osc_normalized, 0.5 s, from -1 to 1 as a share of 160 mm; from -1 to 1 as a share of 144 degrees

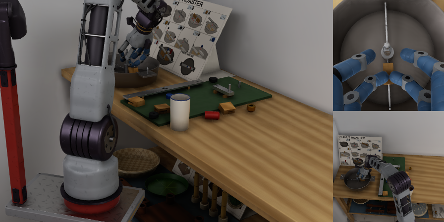R 873 66 77, 29 39 -87, 82 -57 2, 34, tips 18 -25 146, 18 25 147, -18 9 144, -18 -8 144. Camera -901 -531 656, 89 23 -38, 26 -97 2

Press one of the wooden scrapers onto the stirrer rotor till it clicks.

[-0.002, 0.002, -0.022, 0.000, 0.000, 0.000, 0.44, 0.000, -0.007, 0.000, 0.000, 0.009, 0.004, 0.000, 0.000, 0.000, 0.000, 0.000, 0.000]
